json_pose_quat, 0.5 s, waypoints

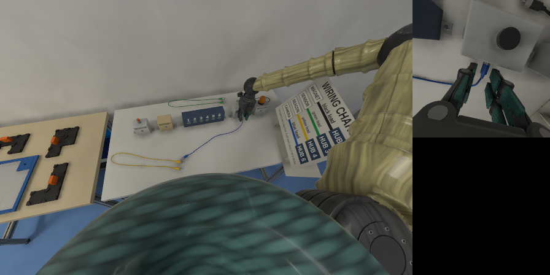R 684 -396 64, 1 0 -100, -2 -100 0, 28. Base. Head -14 57. Camera 119 -18 798, 53 -13 -84, -24 -97 0
{"arm": {"position": [0.684, -0.396, 0.064], "rotation": [0.002, -1.000, 0.012, -0.003], "gripper": 0.028}, "base": [0.000, 0.000, 0.000], "head": [-0.240, 0.993]}

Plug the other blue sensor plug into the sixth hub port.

{"arm": {"position": [0.649, -0.328, 0.097], "rotation": [0.016, -0.991, 0.109, -0.082]}}
